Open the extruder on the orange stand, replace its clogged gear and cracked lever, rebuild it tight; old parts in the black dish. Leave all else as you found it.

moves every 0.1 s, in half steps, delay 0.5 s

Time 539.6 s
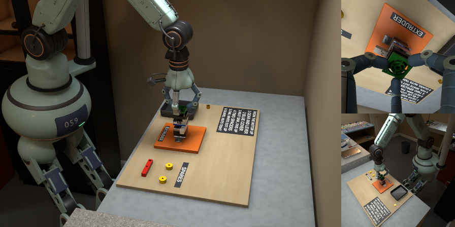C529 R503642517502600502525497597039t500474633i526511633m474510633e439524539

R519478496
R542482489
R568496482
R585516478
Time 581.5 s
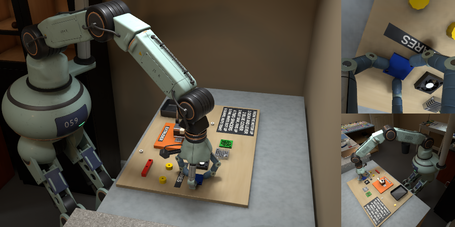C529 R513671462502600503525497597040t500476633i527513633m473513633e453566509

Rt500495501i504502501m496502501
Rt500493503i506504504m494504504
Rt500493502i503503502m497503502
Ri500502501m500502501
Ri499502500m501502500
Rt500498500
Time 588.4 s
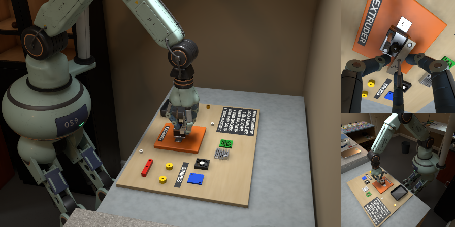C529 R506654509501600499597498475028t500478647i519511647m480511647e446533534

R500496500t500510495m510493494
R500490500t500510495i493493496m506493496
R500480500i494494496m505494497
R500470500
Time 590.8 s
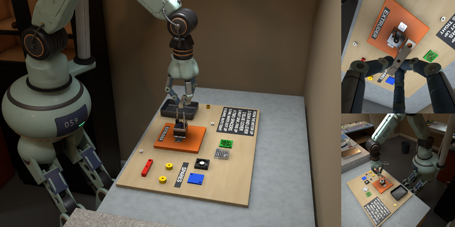C529 R505632515500600499598499481010t500483646i508508643m491508643e437523540

R489540585501478506500
R489548581500478504500
R490556576501480506500
R490556560501482506500
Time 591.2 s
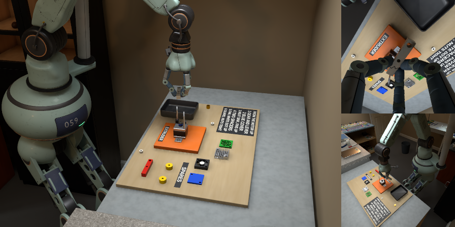C529 R503635534497600498600503497010t500483646i508508644m491508643e436520547

R494554543501486503500
R497544524502492501500
R498534511502496501500
R500518504
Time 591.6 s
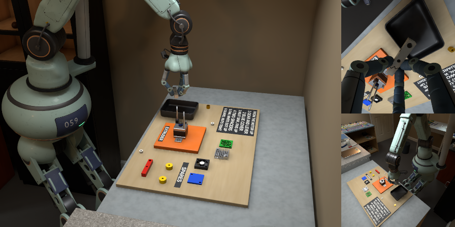C529 R500643551494600497599507511010t500483646i507508643m491508643e441522554

hold
hold
hold
R499516497501498503500
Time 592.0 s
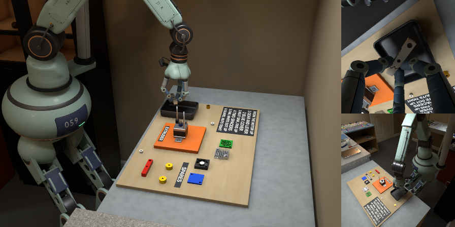C529 R499656561491600497597510522010t500483646i507508643m491508643e448527558

R498530496500498504500
R498536499
R500534500
R500528500
R500522500
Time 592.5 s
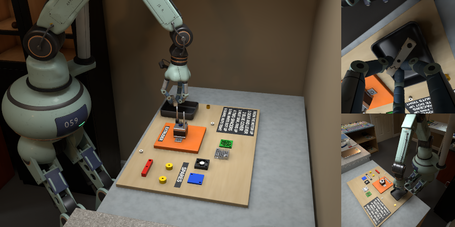C529 R499657562491600497597510522010t500483646i507508643m491508643e449528558

R500512500
hold
hold
Rt500507497i496495497m504496498
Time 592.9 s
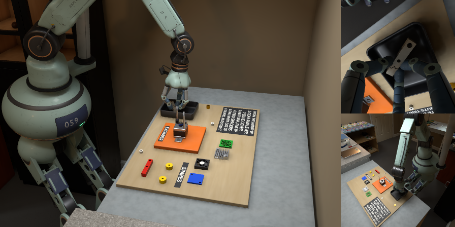C529 R499664561489599496597512523010t500483646i507508643m491508643e453533558

R500498500t500503499i499498499m501499499
Rt500499500i501500500m499500500
Rt500497500i503502500m497501500
Rt500497499i503502500m496502500
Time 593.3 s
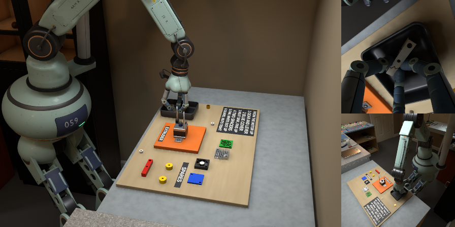C529 R499667561489599496597511523010t500483646i507508643m491508643e455535558

R500498500
R500488500t500499500i504501501m497501501
R500476500t500499501i506501502m496501502
R500464500t500499501i507501502m495501503
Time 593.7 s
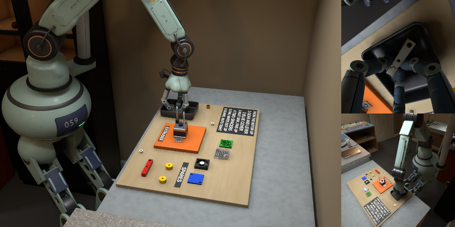C529 R499667561489599496597511523012t500482646i508508644m491508643e455534558

R500454500m495501502
R500458500i504501501
R500470500m498500501
R502486501
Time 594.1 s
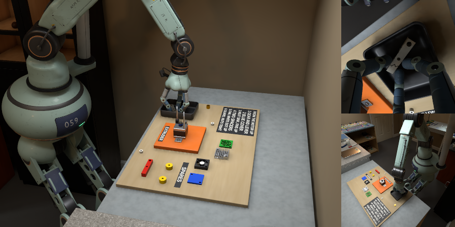C529 R499665561489599496597511523020t500479646i512510644m487510644e454534558

R500496500
Rm499500500
R500500500
Rt500499500i501500501
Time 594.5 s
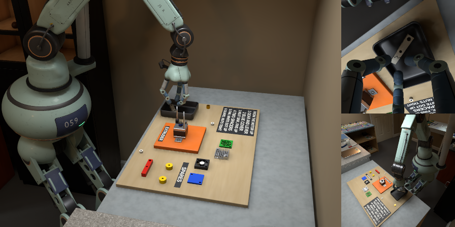C529 R498657561489599497597511523027t500478647i518511646m482511646e449529558

Rt500491503i508504503m492505503
Rt500472506i524513506m476514506
Rt500456503i540523503m460523503
Rt500452497i542524497m458524497
Rt500469494i529517494m471517494
Rt500484495
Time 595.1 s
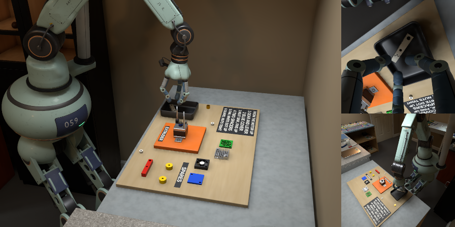C529 R499655561489599497597511523029t500478647i519512646m481511647e448528558

hold
hold
Ri501501500
R500498500t500506501i495497500m504497500
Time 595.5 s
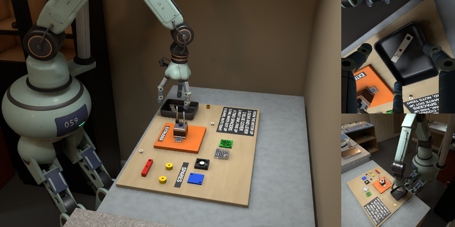C529 R499655561489599497597511523115t500433651i556532652m444532652e448528558

R502484494500498500500t500514500i490494500m510494500
R502470485501496498500i490494500
R504456464502494497500t500509499i491495499m509495499
R505448439503490495500t500506500i491495500m509495500
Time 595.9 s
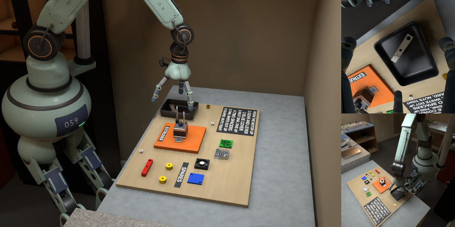C529 R499655561489599497597511523142t500418646i570541647m430541647e448528558

R508450420503488495500t500505500i490494500m509495500
R511454408502486494500t500505500i490494500m510495500
R513462401503484492500t500506500i490494500m509495500
R512468399503484492500t500508500i490494500m510494500
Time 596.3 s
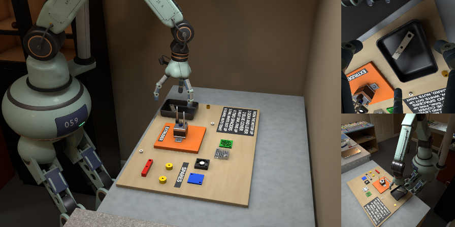C529 R499652560490599497596511525125t500430647i561535647m438535647e446526557

R510482405502486494500t500508500i490494498m510494500
R510492414499488494500t500509500i490494494m510494496
R508508439500490496500t500508500i490494490m510494491
R504518467499494497500t500508500i489494488m511493487
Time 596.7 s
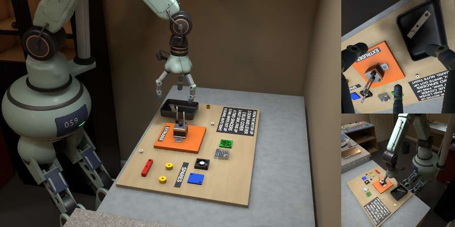C529 R501641543494600498594506533103t500437647i550529647m449529647e439521551

R501512487t500512494i490494492m510494490
R499504497t500512491i491495496m509495494
Rt500512489i492496499m509495498
Rt500511491m505497499
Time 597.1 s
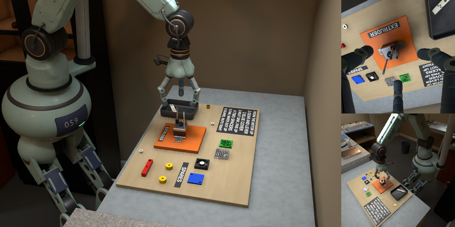C529 R503636524499600500590501543081t500446647i539522646m460523647e437522543

Rt500509495m504498500
Rt500506498
Rt500505499
Rt500505500
